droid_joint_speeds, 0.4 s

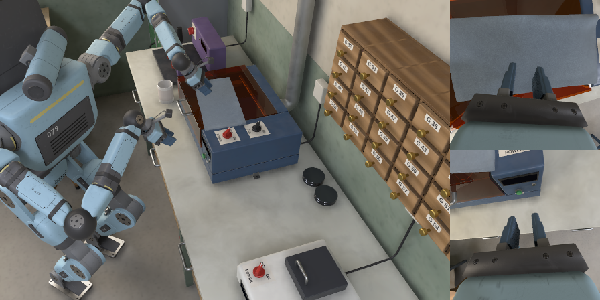R joints 72 6 -71 110 -136 82 47, 503 148 1118, 49 51 -71, 73 -69 0, 26. L joints 5 108 -10 132 60 -61 -102, 474 506 1113, 58 26 -78, 40 -92 0, 32. Torso joints 308. Camera 1220 -836 2205, -32 65 -69, 90 45 1

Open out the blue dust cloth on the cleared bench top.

[0.09, -0.46, -0.07, -0.51, -0.10, -0.02, 0.07, 0.72, 0.75, 0.55, -1.10, 0.21, -0.19, 0.45, 0.34, 0.71, 0.000]
